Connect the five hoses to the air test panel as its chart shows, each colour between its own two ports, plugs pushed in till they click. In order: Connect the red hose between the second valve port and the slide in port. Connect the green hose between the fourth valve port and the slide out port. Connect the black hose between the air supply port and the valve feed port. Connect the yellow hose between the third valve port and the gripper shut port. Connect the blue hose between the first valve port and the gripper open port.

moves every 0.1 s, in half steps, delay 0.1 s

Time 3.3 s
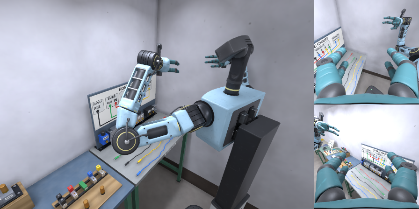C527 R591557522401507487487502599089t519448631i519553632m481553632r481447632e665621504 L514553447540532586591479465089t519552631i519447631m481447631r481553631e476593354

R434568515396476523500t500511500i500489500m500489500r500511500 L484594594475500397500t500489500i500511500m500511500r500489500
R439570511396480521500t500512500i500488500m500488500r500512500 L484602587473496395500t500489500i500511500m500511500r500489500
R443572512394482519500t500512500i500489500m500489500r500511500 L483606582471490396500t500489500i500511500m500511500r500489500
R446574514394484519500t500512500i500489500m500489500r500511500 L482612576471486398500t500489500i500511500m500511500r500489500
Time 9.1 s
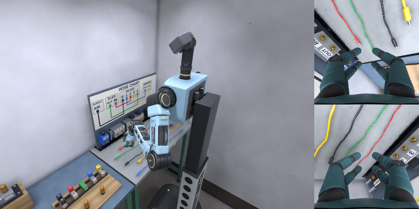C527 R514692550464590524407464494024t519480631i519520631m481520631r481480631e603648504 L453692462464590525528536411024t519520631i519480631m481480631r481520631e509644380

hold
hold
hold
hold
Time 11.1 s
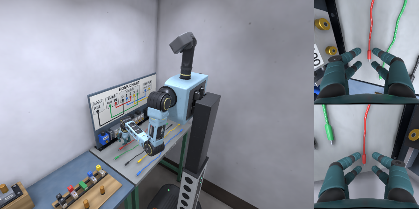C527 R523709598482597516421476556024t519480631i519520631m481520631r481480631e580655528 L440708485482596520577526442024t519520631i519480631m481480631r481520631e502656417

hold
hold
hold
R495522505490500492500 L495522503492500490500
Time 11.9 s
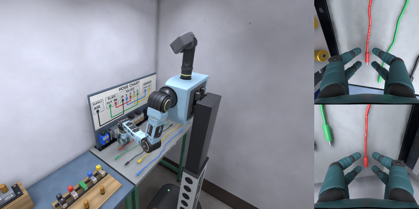C527 R523715600489599506420488559024t519480631i519520631m481520631r481480631e574654535 L439714486492599512580513442024t519520631i519480631m481480631r481520631e496655423

R500542498 L502544502
R503524495 L505526497497500495500
R503510495
hold
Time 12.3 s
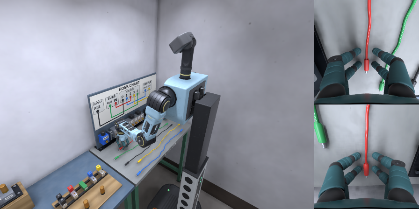C527 R522722600497600496420500560024t519480631i519520631m481520631r481480631e568651541 L439722487502600503581500441024t519520631i519480631m481480631r481520631e490654430

L500504498r500501500
hold
hold
R500506498t500506500i500495500m500495500r500504501 L498506500t500494500i500505500m500505500r500496500
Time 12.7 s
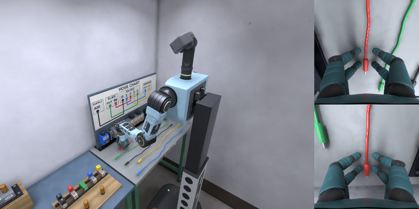C527 R522722600497600497420500560024t519480631i519520631m481521631r481480631e568651541 L439722486503600504581500441024t519520631i519480631m481480631r481520631e490653430

R498508500r500504500 L497506503
Rt500506500i500495500 Lt500494500i500506500m500505500
Rt500506500i500495500m500495500r500505500 L496506501t500494500i500506500m500505500r500495500
Rt500506500i500495500 Lt500494500i500506500m500505500
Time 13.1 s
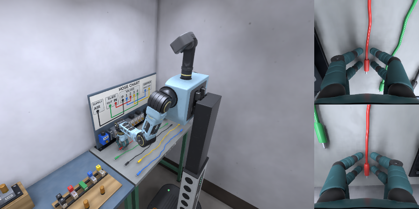C527 R522722600498600497420500560013t519486631i519515631m481517631r481481631e567651542 L439722487502600504581500441012t519514631i519485631m481483631r481517631e489653431

Rt500506500i500495500m500496500 Lt500494500i500506500m500505500r500496500
Rt500506500i500495500m500496500r500505500 Lt500494500i500506500m500505500r500496500
Rt500506500i500495500m500496500 Lt500494500i500506500m500505500r500496500
Rt500506499i500494499m500496500 Lt500493499i500507499m500500499r500501500
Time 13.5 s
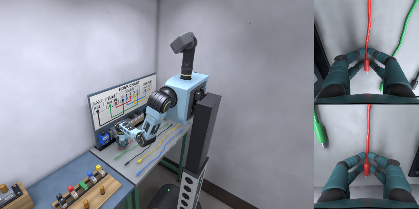C527 R522722600498600497420500560003t519492632i519511632m481514631r481484631e567651542 L438722487502600504581501441002t519508632i519490632m481487631r481514631e489653431

Rt500507499i500493499m500501500r500504500 Li500508499m500500499r500501500
Rt500503499i500497499m500499500r500501500 Lt500492496i500511495m500509497r500492497
Rt500511494i500485493m500488495r500512495 Lt500484492i500523488m500521492r500480492
Rt500519489i500473485m500476488r500523488 Lt500477486i500532479m500530484r500470484
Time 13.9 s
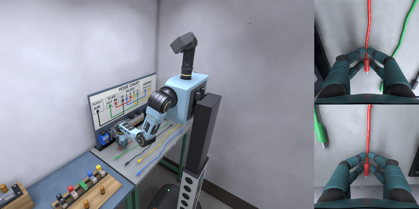C527 R522722600498600497420500560002t518493633i519511632m481514631r481486631e567651542 L438722487503600504581500441001t519507633i519491633m481488631r481513631e489653431

Rt500524485i500466478m500468482r500531482 Lt500476485i500534477m500531482r500469482
Rt500524486m500470483r500529483 Lm500530482
hold
R499502496 L504502499500502502500i500533478
R495484485505496503500 L510486500505506505500
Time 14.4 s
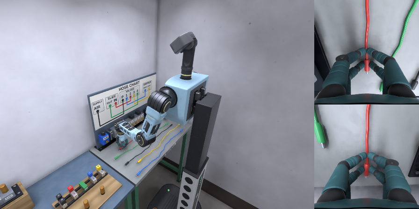C527 R522722600497600497420500559000t518494632i519509632m481512630r481489630e567651542 L438723487502600504581500441000t519507632i519492632m481489631r481512631e489653431

R490460472510490506500 L520466500511514512500
R484436444523478513500 L532448495520528526500
R482420418537464521500e578524399 L541440489529542541500
R478414392550450524500 L546440484532552550500
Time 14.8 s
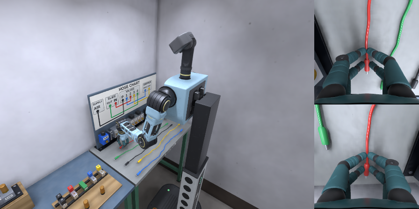C527 R520718598495600501417495556000t518494632i519509632m481512630r481489630e571653537 L440719488497600508577507436000t519507632i519492632m481489631r481512631e493655426

R473416379557438526500 L547442481530560555500
R459428368557428524500 L546444484522564555500
R447442362550420522500 L544446486512570553500
R435458361540414514500 L544446494500574547500
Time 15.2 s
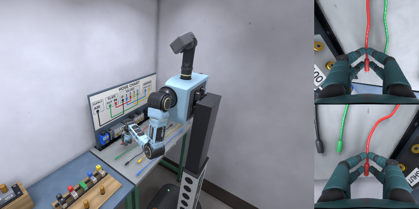C527 R517706581478594525407472524000t518494632i519509632m481512630r481489630e588655520 L446710485475593527549536421000t519506632i519492632m481489631r481512631e503655407

R428470360528408504500 L545448500490578539500
R423480361513406493500 L546456513483580524500
R420488368498404482500 L542468526475580509500
R416492377484408473500e428518565 L533480538468580495500t500478487
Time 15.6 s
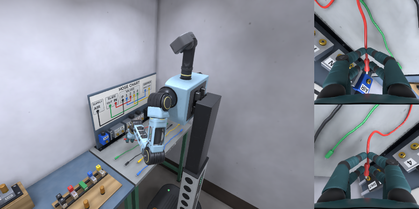C527 R506700560462588527409469474000t518494632i519509632m481512630r481489630e597652517 L453702485468587536505540408000t519506631i519492632m481489631r481512631e501652395

R412496386472412465500e385522566 L520492547464578483500
R404500398465418461500e349518560 L501504551461576472500
R397504414460424460500i500468479e325506553 L482512551463570461500
R398510445466438465500 L466514550466562458500
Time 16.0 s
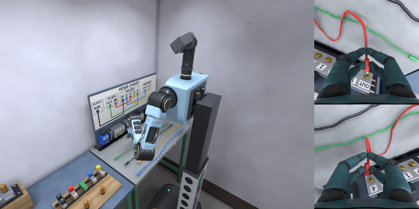C527 R492700541471596501426478437000t518494632i519509631m481512630r481489630e583655526 L457700491487595530468524408000t519505631i519492632m481489631r481512631e487652402

R407514477471452471500 L455512549475552460500
R425512502482470483500 L458506540484534473500
R442506515 L464500532493518485500
R464500514 L476496522
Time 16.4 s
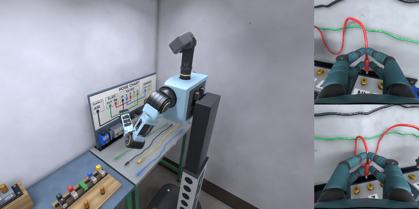C527 R477703535491597480442478421000t519494632i519509631m481512630r481489630e558653532 L451703499514598514446519418000t519505631i519492632m481489631r481512631e474649420

R480498511498498500500 L486496511
hold
hold
hold
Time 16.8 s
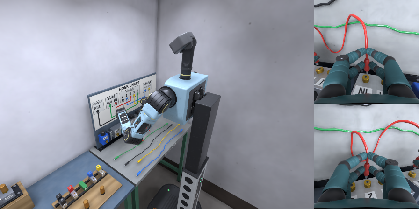C527 R473703537493597477444477420000t519495631i519508631m481512630r481489630e552651534 L448703501517598512444520419000t519505631i519492632m481489631r481512631e471647425

L500500500
hold
hold
hold
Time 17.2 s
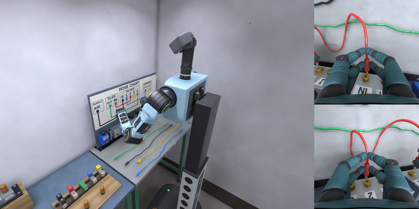C527 R472703537492597477444477420000t519495631i519508631m481512630r481489630e552651534 L448703502517598512444520419000t519505631i519492632m481489631r481512631e471647425

hold
hold
R504498499 L503498497
hold
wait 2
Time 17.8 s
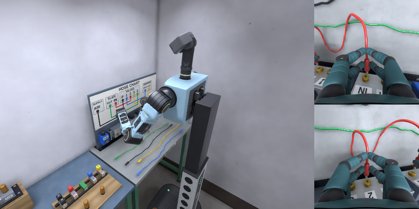C527 R472703537492597477444477420000t519497631i519508631m481512630r481489630e552651534 L448703501517598512444520419000t519505631i519492632m481489631r481512631e471647425

hold
hold
hold
hold
hold
hold
Rt500520488
hold
hold
hold
hold
hold
hold
hold
hold
hold
hold
hold
hold
hold
hold
hold
Ri500469480
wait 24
R498498500500494500500 L499498504500504498500
R493498504500488500500 L498498509500506498500
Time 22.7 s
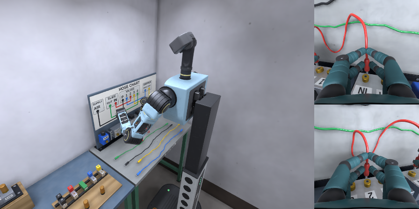C527 R473703537492597477444477420000t519497630i519508631m481512630r481489630e552651534 L448703501517598512444520419000t519505631i519492632m481489631r481512631e471647425

R489498506500488500500 L494498511500506498500
R490498508 L492500512
R490498508 L490498510
R489498506 L490498508
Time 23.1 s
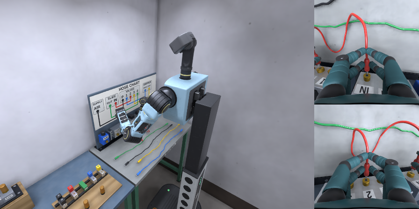C527 R471703538494597477449477417000t519497630i519508631m481512630r481489630e550650535 L447703503518598512442520421000t519505631i519492632m481489631r481512631e470646427

R488498509 L488498509
R486498511 L486498509
R483498514 L482498512
R479500515 L479500515
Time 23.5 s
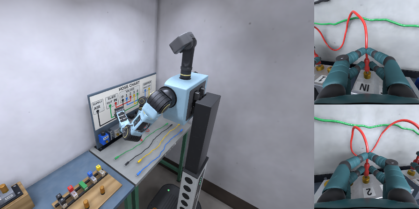C527 R469703539494597477449477417000t519497630i519508631m481512630r481489630e547648536 L445703504518598512442520421000t519505631i519492632m481489631r481512631e469645430

R477500517500500502500 L477500517
R477500515 L477500517
R479498515 L479500517
R482500512 L483500514
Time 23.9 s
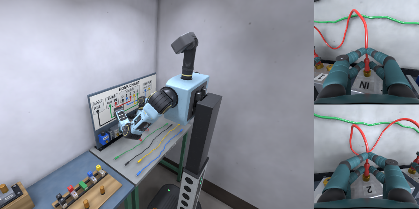C527 R468703540494597477449477417000t519497630i519508631m481512630r481489630e544647537 L444703505519598511442520421000t519505631i519492632m481489631r481512631e468643433

R491500506 L491500506
R500500500 L500500500500500502500
R503500497 L504500499
R507500494 L505500497
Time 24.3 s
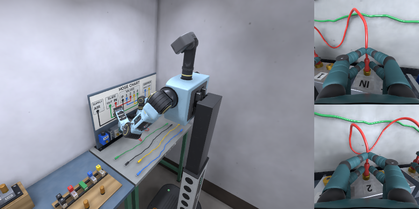C527 R467703541494597477449477417000t519497630i519508631m481512630r481489630e544647537 L443703506518598511442520421000t519505631i519492632m481490631r481512631e468643433

L505500497
hold
L505498497
hold
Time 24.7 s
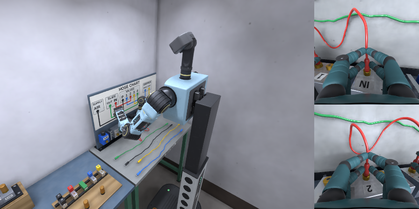C527 R467703540493597477449477417000t519497630i519508631m481512630r481489630e546648537 L443703506518598511442520421000t519505631i519492632m481490631r481512631e468644432

hold
hold
R504498499r500528484 L502498500i500532479r500470483
R502498500t500511493i500479487m500479489r500520490 L500498500t500486492i500523486m500521489r500478489
Rt500495499i500497497m500495497r500504498 Lt500502498i500504496m500504497r500494497
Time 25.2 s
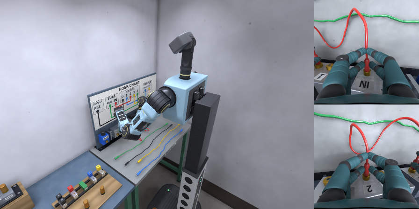C527 R467703540493597477449477417000t519497630i519508631m481512630r481489630e546648537 L443703506518598511442520421000t519505631i519492632m481490631r481512631e469644431

R502496500t500484501i500511500m500507501r500493501 L500496500t500513500i500490499m500492500r500506500
R506482501t500483501i500514501m500509501r500491501 L501484496t500515500i500487499m500490500r500508500
R515466503502502502500t500484501m500509501r500491501 L504470491500498502500t500513501i500486501m500490501r500508501
R536456506510512508500t500494500i500506500m500505500r500495500 L509460476506490511500t500505500i500493500m500495500r500505500
